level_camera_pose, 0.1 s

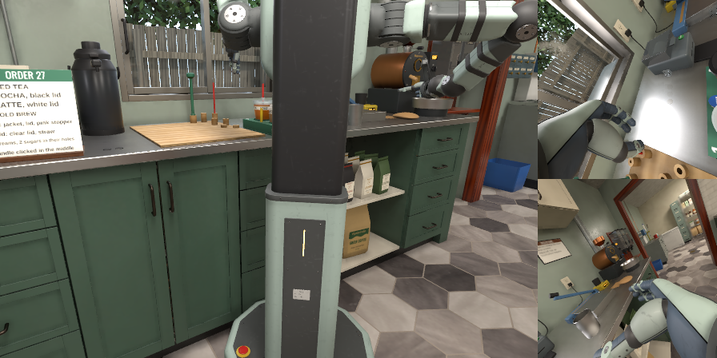R 540 39 1262, -53 18 83, 84 0 54, 81, tips 13 -16 101, 18 94 102, 3 95 103, -11 95 99. L -151 -30 1518, -2 100 0, -2 0 -100, 22, tips 12 -22 104, 20 -57 105, 5 -56 105, -9 -34 55. Base. Camera 1131, 0 30 95, 100 -1 0
R635510566447518583584500554081t500500500i500500500m500500500r500500500 L462493630498600500498500400022t500500500i500500500m500500500r500500500 B500500500

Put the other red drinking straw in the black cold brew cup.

R635510566447518583584500554080i500501499 L450493636498600500498500400022
